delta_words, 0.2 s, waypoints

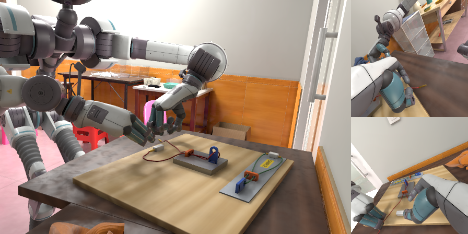R -72 227 702, 55 56 61, 74 0 -67, 15, tips 22 33 153, 23 83 155, 9 55 93. L -13 266 845, 0 100 0, 78 0 63, 5, tips 24 -40 134, 27 -76 135, 9 -55 93. Base. Camera 1078, 1 24 97, 100 -6 0

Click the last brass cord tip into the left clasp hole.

R open 1t500500500i500500500m500500500 L left 7 down 10 away 10 ccw 1 open 1t500500500i499500500m500500499 B500500500
